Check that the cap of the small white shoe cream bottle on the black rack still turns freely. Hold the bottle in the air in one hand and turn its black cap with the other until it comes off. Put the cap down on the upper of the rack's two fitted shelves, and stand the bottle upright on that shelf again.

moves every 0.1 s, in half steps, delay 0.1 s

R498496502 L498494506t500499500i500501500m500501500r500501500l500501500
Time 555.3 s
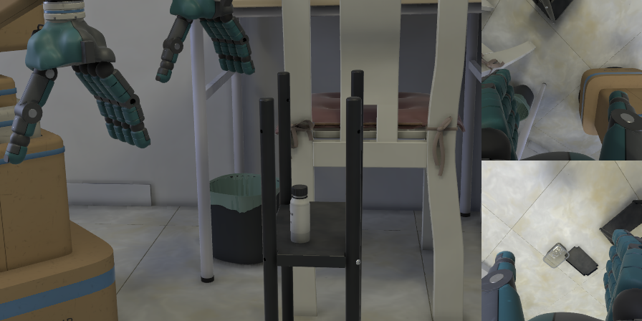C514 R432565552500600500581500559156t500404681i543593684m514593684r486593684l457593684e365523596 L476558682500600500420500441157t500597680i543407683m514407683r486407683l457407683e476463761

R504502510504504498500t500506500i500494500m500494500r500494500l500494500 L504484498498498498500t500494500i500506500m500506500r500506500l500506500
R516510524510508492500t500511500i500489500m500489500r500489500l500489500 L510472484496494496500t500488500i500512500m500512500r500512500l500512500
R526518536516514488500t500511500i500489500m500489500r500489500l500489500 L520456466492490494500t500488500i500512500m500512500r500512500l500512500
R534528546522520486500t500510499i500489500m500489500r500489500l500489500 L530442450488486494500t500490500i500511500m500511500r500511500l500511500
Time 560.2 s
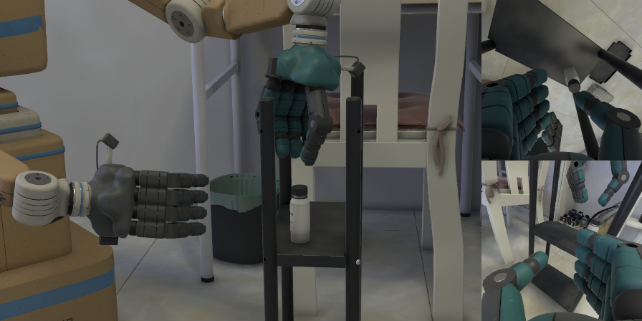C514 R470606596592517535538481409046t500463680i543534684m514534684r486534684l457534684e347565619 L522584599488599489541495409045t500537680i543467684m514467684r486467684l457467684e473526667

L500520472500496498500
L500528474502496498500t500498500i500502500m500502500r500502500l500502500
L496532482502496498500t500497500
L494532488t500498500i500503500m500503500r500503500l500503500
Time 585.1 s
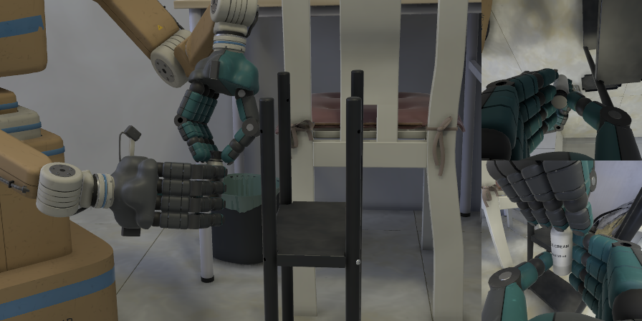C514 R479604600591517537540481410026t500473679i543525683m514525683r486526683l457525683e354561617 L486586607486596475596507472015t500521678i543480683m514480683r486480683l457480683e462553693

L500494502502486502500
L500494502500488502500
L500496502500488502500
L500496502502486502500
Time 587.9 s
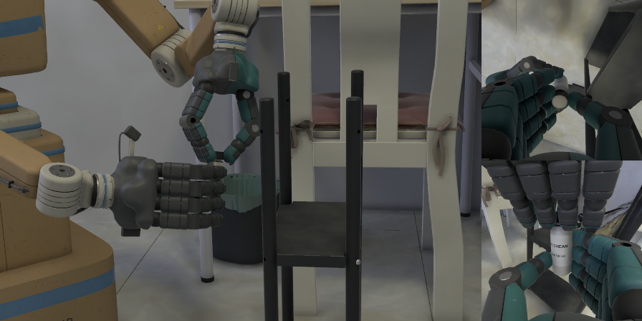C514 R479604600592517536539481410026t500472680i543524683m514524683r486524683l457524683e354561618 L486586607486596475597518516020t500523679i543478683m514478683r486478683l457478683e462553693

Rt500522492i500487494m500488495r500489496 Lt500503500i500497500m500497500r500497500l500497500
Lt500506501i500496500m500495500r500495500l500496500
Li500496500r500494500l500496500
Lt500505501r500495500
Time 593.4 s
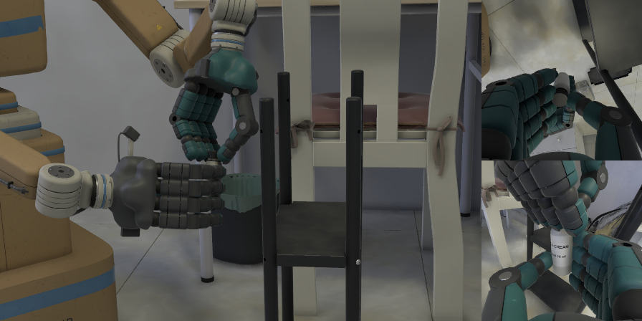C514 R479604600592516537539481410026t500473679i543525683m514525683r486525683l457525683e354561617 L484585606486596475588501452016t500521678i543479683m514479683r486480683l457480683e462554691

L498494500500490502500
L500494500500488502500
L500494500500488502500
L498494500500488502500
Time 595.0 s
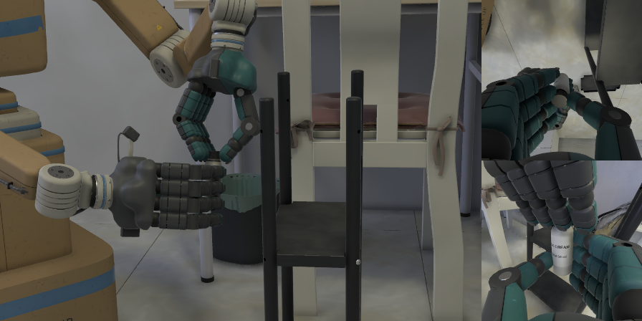C514 R479604599592516537539482410026t500474679i543526683m514526683r486526683l457526683e354561617 L485585606486596475597508475015t500521678i543480683m514480683r486480683l457480683e462554691

hold
L498492500500494500500
L498492500500490502500
L498494500500488502500
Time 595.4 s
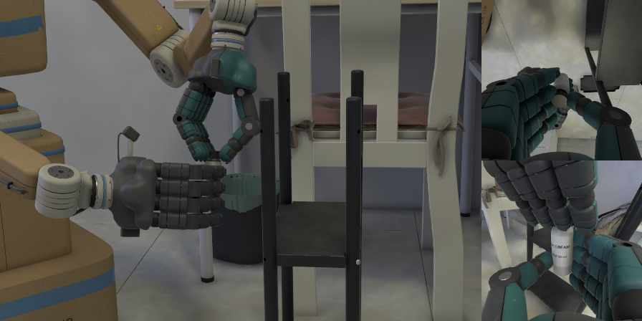C514 R479604599592516537539482410026t500474679i543526683m514526683r486526683l457526683e354561617 L485585606486596475597508478015t500521678i543480683m514480683r486480683l457480683e462553692

L500494500500488502500t500480492r500510496
L500494498502488502500
L500494498502488502500
L498494500500488502500
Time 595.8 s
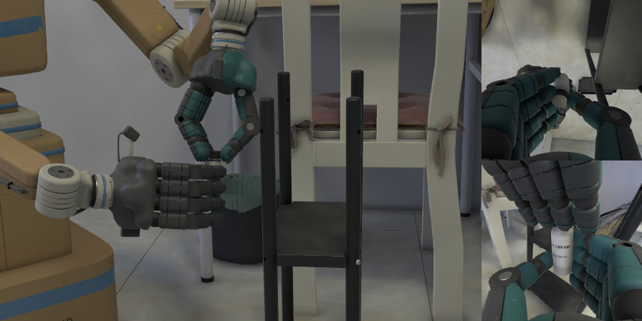C514 R479604599592516537539482410026t500474679i543526683m514526683r486526683l457526683e354561617 L485585606486596475598510485015t500521678i543480683m514480683r486480683l457480683e462553691

L498494500500488502500
L498492500500488504500
L498492500500488504500
L500494500500488502500
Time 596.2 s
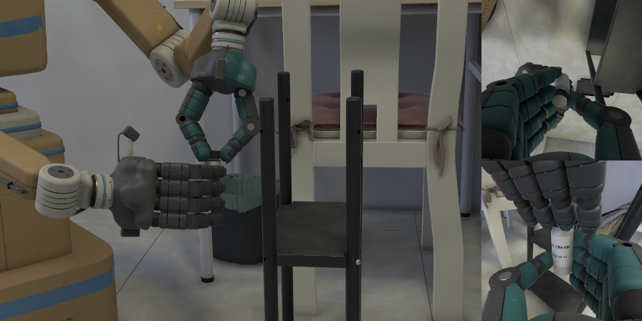C514 R479604599592516537539482410026t500474679i543526683m514526683r486526683l457526683e354561617 L485585606485596475599513491015t500521678i543480683m514480683r486480683l457480683e462553692

L500494500502488502500
L498494498502486502500
L498494498500486502500
L498494500500488502500
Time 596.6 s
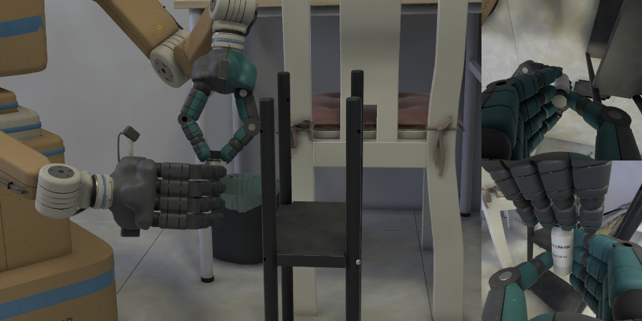C514 R479604599591516537540482410026t500474679i543526683m514526683r486526683l457526683e354561617 L485585606486596475599514499015t500521678i543480683m514480683r486480683l457480683e462554692

L500494500502488502500
L500494500502488502500t500481493r500511496
L498492500500488504500
Rt500519495m500485495r500487496 L498492500500488504500
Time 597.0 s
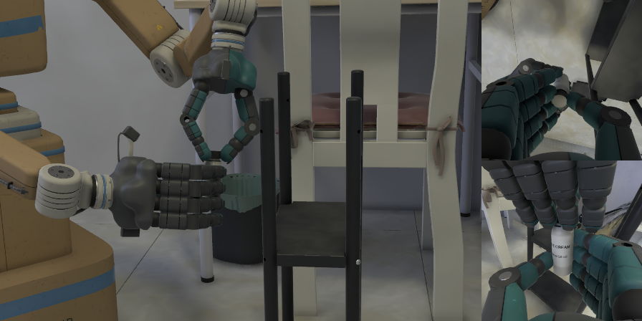C514 R479604599591516537540482410026t500474679i543526683m514526683r486526683l457526683e354561617 L485585606486596475599516504015t500521678i543480683m514480683r486480683l457480683e462553692

L498494500502486502500
L498494500502484502500
L498494500502484504500
L500494500502484504500
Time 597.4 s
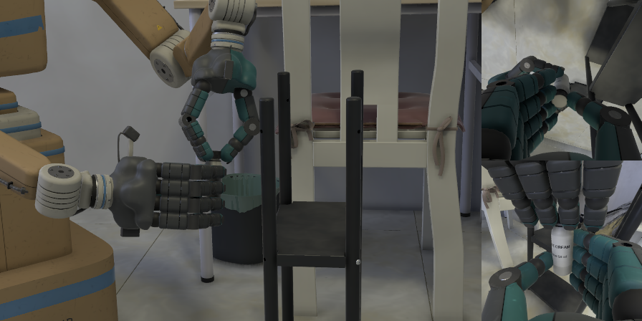C514 R479604599591516537540482410027t500474679i543526683m514526683r486526683l457526683e354561617 L485585606486596475598517513015t500521679i543480683m514480683r486480683l457480683e462554692

L500494500502484504500
hold
hold
Lt500485495i500507498m500508497r500508497l500507498
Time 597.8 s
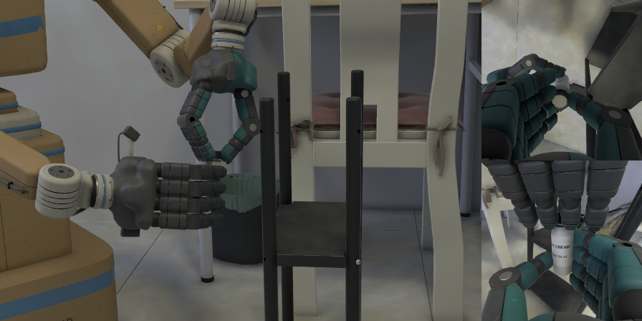C514 R479604599591516537540482410027t500474679i543526683m514526683r486526683l457526683e354561617 L485585606486596475597519518015t500521679i543480683m514480683r486480683l457480683e462553692

Lt500495498i500502499m500503499r500503499l500502499
Lt500501500i500499500m500499500r500499500l500499500
Lt500501500r500498500
L498494498500496500500t500501500i500498500m500498500r500498500l500498500
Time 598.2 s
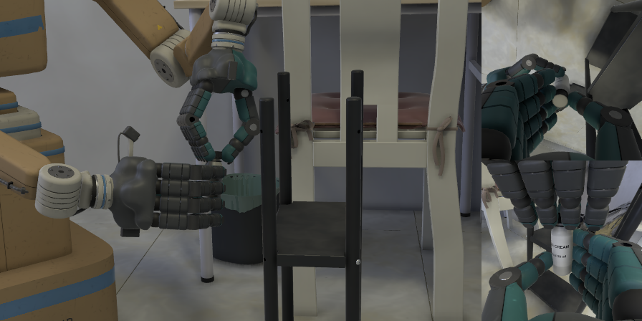C514 R479604599592516536539482410027t500472680i543525683m514525683r486525683l457525683e354561617 L485585606486596475596519519020t500524679i543479683m514479683r486479683l457479683e462553692

Rt500521493m500487495 L498494500t500501500i500498500m500498500r500497500l500498500
L498494500t500504500i500495500m500494500r500495500l500495500
Lt500506500i500495500m500493500r500495500l500495500
Rt500523492r500490497 Lt500507500m500494500
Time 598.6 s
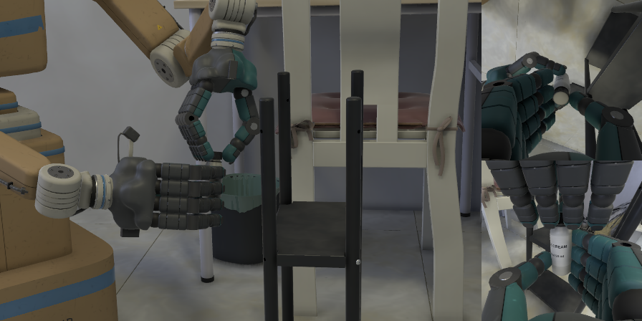C514 R479604599592516536538481410026t500472680i543524683m514524683r486524683l457524682e353561618 L485585606486596475596519520027t500527680i543474683m514474683r486474683l457474683e462553692

Lt500505500i500498500m500497500r500498500l500498500
L498496502498506498500t500502500
L498496500492544488500t500501500
L498496500488584478500t500500501i500499500r500499500l500499500
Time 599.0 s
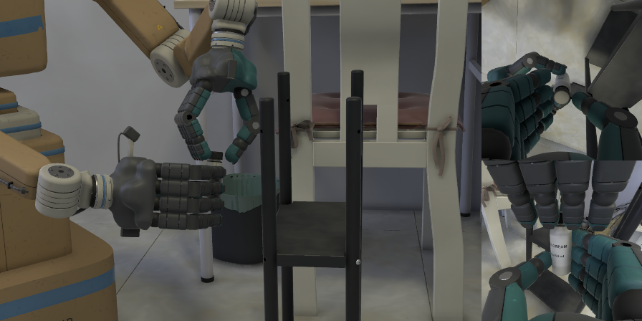C514 R479604599592516535538481410026t500472680i543524683m514524683r486524683l457524682e353561618 L485585606486596474599513497033t500531680i543472683m514472683r486472683l457472683e462553692

L498496498486602474500
L498496498484606472500
L498496498484606472500
L496494500486598474500
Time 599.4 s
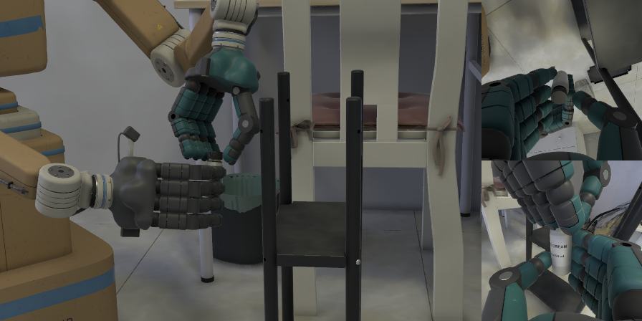C514 R479604599592517535538481410026t500472680i543524683m514524683r486524683l457524682e353561618 L485585605485596475574494433034t500532680i543471683m514471683r486471683l457471683e462553691

L492492502490560484500
L488490506
L490492504500500498500
hold
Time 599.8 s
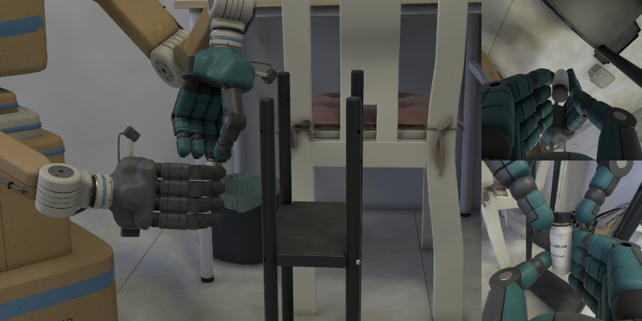C514 R479604599592516535538481410026t500472680i543524683m514524683r486524683l457524682e353561618 L483584606486596475553486416034t500532680i543471683m514471683r486471683l457471683e462554692

hold
hold
hold
hold
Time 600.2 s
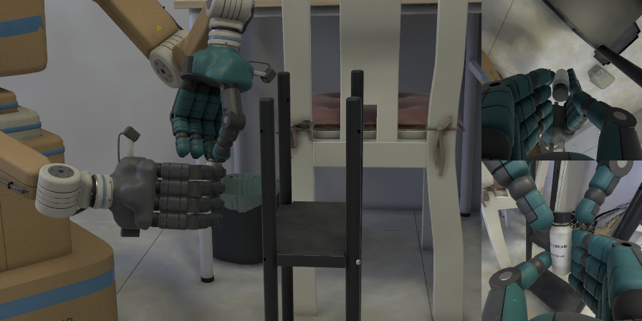C514 R479604599592516535538481410026t500472680i543524683m514524683r486524683l457524682e353561618 L483584606485596475553486417034t500532680i543471683m514471683r486471683l457471683e462554692

L500496502t500499499m500499500
L500496504t500494499i500501500m500501500r500501500l500501500
Lt500498500
Lt500493500i500507500m500507500r500507500l500507500
Lt500489500i500511500m500511500r500511500l500511500
